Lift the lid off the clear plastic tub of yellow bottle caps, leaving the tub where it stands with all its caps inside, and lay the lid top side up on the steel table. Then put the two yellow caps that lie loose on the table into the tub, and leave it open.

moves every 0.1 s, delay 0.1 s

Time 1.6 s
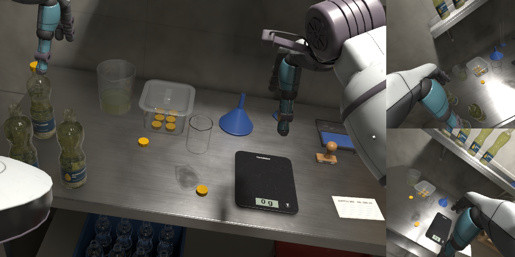C538 R557607415500600500508500600119t521486652i530630654m506630655e601601295 L442604438501600500492500400119t521514652i530370654m506370654e332593407

hold
Rt500498500i500503499m500501500
Rt500490496i500512494m500507496
Rt498481490i500520488m500516490
Rt500475484i500524483m500522484
Rt500479484i500520482m500521483
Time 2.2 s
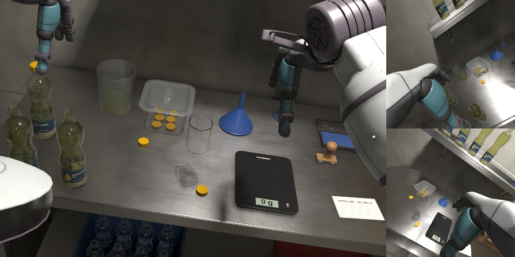C538 R557607415500600500508500600119t520468643i530648644m506645645e601601295 L442604438501600500492500400119t521514652i530370654m506370654e332593407

Rt502487488i500512487m500513488
Rm500508492
Rt498498497
Rt499500498
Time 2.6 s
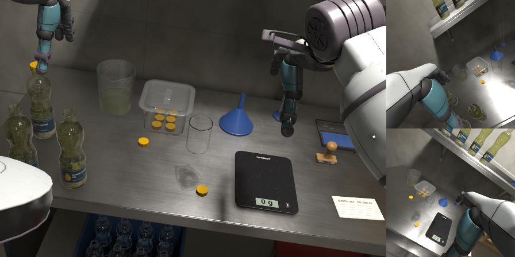C538 R557607415500600500508500600119t522455631i530659631m506660632e601601295 L442604438501600500492500400119t521514652i530370654m506370654e332593407

Rt500500499 Li499500500m500502500
Li497500500m500524498
Li494500500m500554482
Li493500499m502566454
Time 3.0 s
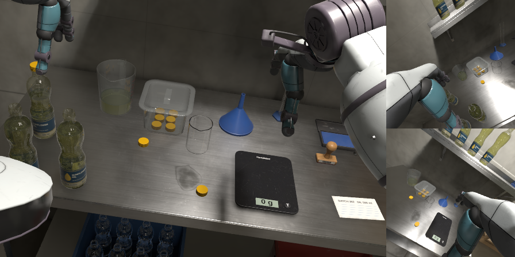C538 R557607415500600500508500600119t521456630i530660631m506660631e601601295 L442604438501600500492500400109t521514652i527370653m506398651e332593407

Lm503548449
Lm502521463
hold
Lm500502492
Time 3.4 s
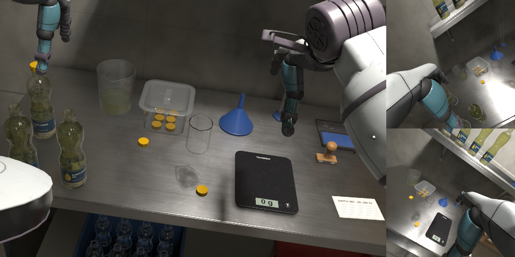C538 R557607415500600500508500600119t521456630i530660631m506660631e601601295 L442604438501600500492500400083t522514652i522374654m508445599e332593407

Li500501500m500500494
R495505504501499499500t500504503i500496504m500496504 L504504505501502501500t500497501i500504501
R486513510502496497500t500507507i500492507m500493507 L511511514501506501500t500493501i500506500
R476522518504493494500t500510510i500490510m500490510 L520519524502511502500t500490501i499506499
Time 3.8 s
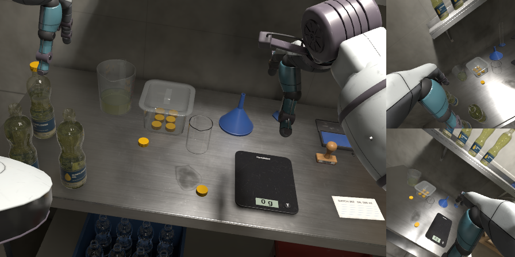C538 R555609416502600501505498600119t521459633i530656634m506657635e601600296 L445606441500600501488501401077t522511653i522381656m508445593e334595409

R469529524506490492500t500511509i500489510m500489510 L525526532504515503500t499489501i499507499
R464532526507488490500t500511508i500489509m500489509 L528529536505519504500t500490500i500508499e513519517
R463533526508486489500t500509505i500493505m500489508 L530529536505522505500t500490500i500509500e513521517
R463533524510485488500i500493505m500494504 L529528534506523505500t500489500i500510496e513523517
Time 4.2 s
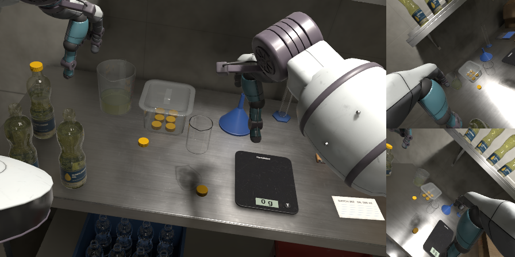C538 R541622428517598512487490599119t521472644i530643646m506643647e598594303 L457618455494599508461505408058t522497653i522391655m508445593e340602416

R463534524510484488500t500504502i500495503m500495503 L529528534507524504500t500491499i501510490e512524516
R463534525510483488500 L528528534507525504500t500490493i502510485
R463535525511482487500t500501501i500498501m500499500 L527528533506525504500t502490487i503509485
R463535525511482486500t500505501i500491503m500495501 L527527533506525504500t502490483i502509490
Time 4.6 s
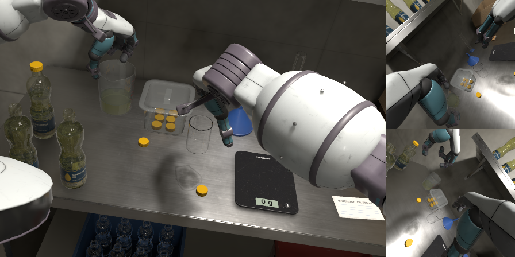C538 R526636441531590531461483590119t521476646i530638649m506639649e594586313 L469629470491598520431508429037t522483647i524406639m508445593e347613423

R464535525511481486500t500496497i500499500m500500501 L527526533506525504500t502494487i501504496
R464535524511481487500t500500501i500502499m500501500 L527527533507525505500t501494492i501503499e518524513
R465536524511481487500t500509503i500497501m500499500 L527528533507525505500t500496497i500503500e519523512
R465536524511481486500t500523507i500486505m500493501 L528528534506524504500t500497499e524523513
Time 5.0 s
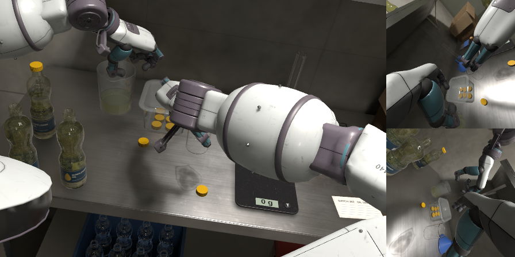C538 R511650453539576553435482574119t521478647i530636649m506638650e589582331 L482641484493595532409507460026t524475634i525412635m508445593e356623429

R465536525511482486500t501532506i500480505m500489502 L528529535506524504500t500498500
R465536526510483487500t500491497i500507497m500503499 L528529536506523504500t500498500
R465536526510483488500t500481495i500515495m500507499 L529529536505521504500t500498499i500502499
R466535526510483489500 L527526533505518503500t501495498i501505498m500500498
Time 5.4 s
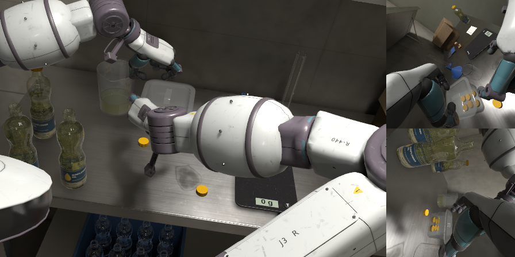C538 R496665466538559572416490553119t521485649i530633650m506636650e584587354 L495653499499592540400503493022t524472633i525414635m508445593e370633434

R467534526509485489500 L523523528504514503500t500499500i500501500m501500500e533514506
R469535528508487490500 L515515518503508502500t500499501i500498501m500500501e522506503
R472535531507488492500 L505505507502503500500
R485533531505491495500
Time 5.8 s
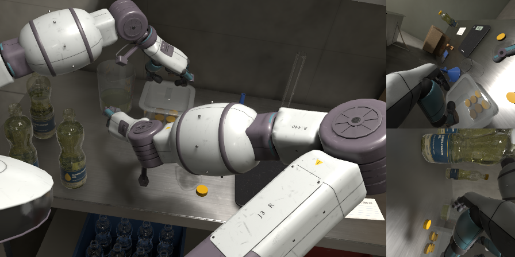C538 R483680479531545584406499535119t521478647i530638649m506638650e576596375 L502660508503590544400500507020t524470634i525414635m508445593e380637435

R503528529503496498500
R511518521
R508508510 L502500499
hold
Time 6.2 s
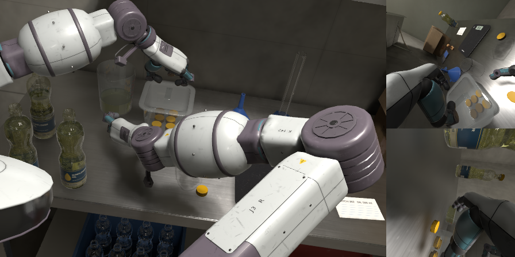C538 R485688488529543586405500532119t521478647i530638649m506638650e577604381 L502660508503590544400500507020t524470634i525414635m508445593e380638435

L499499500
hold
hold
hold
